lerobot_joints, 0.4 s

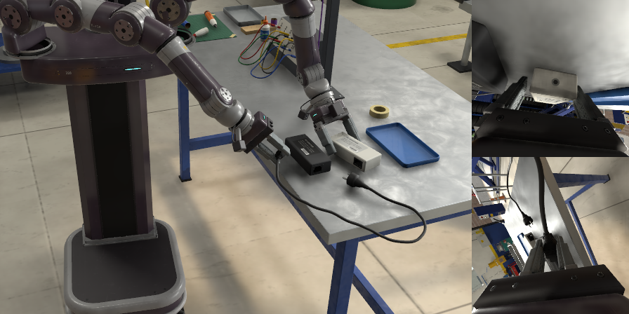R joints -55 81 0 52 -94 -17 -10, 404 419 78, 16 72 -67, -16 -65 -74, 27. L joints 76 59 24 84 -63 -38 16, 302 635 22, 64 29 -71, -42 91 0, 88. Torso joints 752. Camera 1734 -12 955, -82 19 -54, 22 98 2
{"right_j1.pos": -55.2, "right_j2.pos": 81.2, "right_j3.pos": -0.2, "right_j4.pos": 52.3, "right_j5.pos": -94.0, "right_j6.pos": -16.6, "right_j7.pos": -10.4, "right_grip.pos": 28, "left_j1.pos": 75.5, "left_j2.pos": 59.3, "left_j3.pos": 24.2, "left_j4.pos": 84.0, "left_j5.pos": -62.6, "left_j6.pos": -38.1, "left_j7.pos": 15.9, "left_grip.pos": 94, "t1.pos": 751.9}

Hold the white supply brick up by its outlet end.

{"right_j1.pos": -55.2, "right_j2.pos": 81.1, "right_j3.pos": -0.1, "right_j4.pos": 52.3, "right_j5.pos": -93.8, "right_j6.pos": -16.5, "right_j7.pos": -10.7, "right_grip.pos": 18, "left_j1.pos": 75.7, "left_j2.pos": 59.6, "left_j3.pos": 23.9, "left_j4.pos": 83.9, "left_j5.pos": -63.4, "left_j6.pos": -38.3, "left_j7.pos": 16.8, "left_grip.pos": 63, "t1.pos": 752.0}
